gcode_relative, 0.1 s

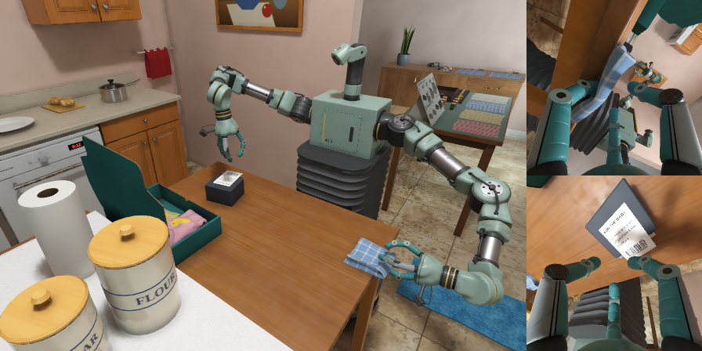R 429 -296 180, 0 17 -98, -87 -48 -9, 45, tips 0 -31 146, 26 15 147, -26 16 146. L 454 339 33, -1 -99 -12, 87 -7 50, 47, tips 0 30 147, 27 -15 147, -29 -16 147. Base. Camera 1216 465 710, -69 -53 -50, -60 80 -1

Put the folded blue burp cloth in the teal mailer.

T1 G91 G1 X0.0 Y0.0 Z0.0 A0.0 B0.0 C0.0 S44.8
T2 G91 G1 X-0.2 Y-1.4 Z1.4 A0.0 B0.0 C0.0 S37.6
T2 M100 (thumb) 0.0 -1.6 0.0
T2 M100 (index) -1.5 0.8 0.0
T2 M100 (middle) 1.1 0.6 0.0
